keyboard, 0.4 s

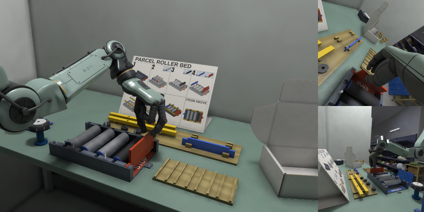R -11 358 734, 3 99 -16, 92 -9 -38, 16, tips 19 38 148, 30 72 150, 8 73 149, -13 51 69. Camera 1283, 2 35 93, 100 -6 0

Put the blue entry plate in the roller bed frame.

> d34 r20 w12 k1 q14 j1 z9 index 1 1 0 ring 0 -2 6
